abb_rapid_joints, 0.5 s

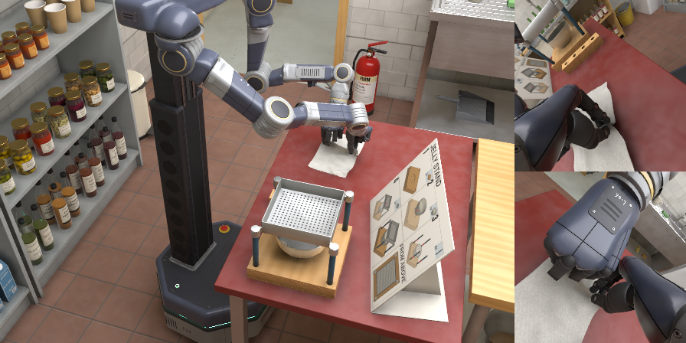R joints -15 59 -80 37 98 -49 -65, 459 187 38, 0 0 -100, -17 98 0, 0, tips 15 38 125, 25 49 125, 6 50 125, -10 40 59, -21 39 54. L joints 43 4 -28 93 39 -98 -90, 371 179 37, 0 0 -100, -17 99 0, 0, tips 14 -31 124, 23 -44 124, 7 -46 125, -10 -40 61, -21 -40 55. Torso joints 730. Base. Camera 916 -1296 1205, -37 67 -64, 88 48 0
T_ROB_R: MoveAbsJ [-14.6,59.2,-80.0,36.8,98.4,-49.4,-65.2], vmax, fine, tool0;
T_ROB_R: g_MoveTo 0.0;
T_ROB_R: Set_thumb [15.3,37.7,125.3];
T_ROB_R: Set_index [24.8,48.5,125.1];
T_ROB_R: Set_middle [6.2,49.5,125.4];
T_ROB_R: Set_ring [-9.6,39.7,59.0];
T_ROB_R: Set_little [-21.1,39.3,53.7];
T_ROB_L: MoveAbsJ [42.9,4.0,-28.3,93.3,39.2,-98.0,-90.0], vmax, fine, tool0;
T_ROB_L: g_MoveTo 0.0;
T_ROB_L: Set_thumb [14.4,-30.5,123.9];
T_ROB_L: Set_index [23.3,-44.5,123.7];
T_ROB_L: Set_middle [6.6,-46.3,124.6];
T_ROB_L: Set_ring [-9.8,-40.1,60.8];
T_ROB_L: Set_little [-20.8,-39.8,54.8];
Set_torso [730.0];
Set_base [0.0,0.0,0.0];

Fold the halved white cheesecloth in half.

T_ROB_R: MoveAbsJ [-13.2,60.7,-82.4,39.3,99.5,-49.6,-63.0], vmax, fine, tool0;
T_ROB_R: Set_thumb [16.7,53.1,119.7];
T_ROB_R: Set_index [21.9,41.3,122.0];
T_ROB_R: Set_middle [5.7,43.2,121.9];
T_ROB_R: Set_ring [-10.6,41.5,56.4];
T_ROB_R: Set_little [-21.3,41.1,51.4];
T_ROB_L: MoveAbsJ [42.6,4.6,-28.2,95.0,39.7,-99.6,-88.3], vmax, fine, tool0;
T_ROB_L: Set_thumb [16.3,-41.5,120.8];
T_ROB_L: Set_index [21.7,-42.3,122.7];
T_ROB_L: Set_middle [5.6,-41.3,122.6];
T_ROB_L: Set_ring [-9.8,-41.1,56.9];
T_ROB_L: Set_little [-21.2,-41.0,52.1];
Set_base [0.0,-0.1,0.0];
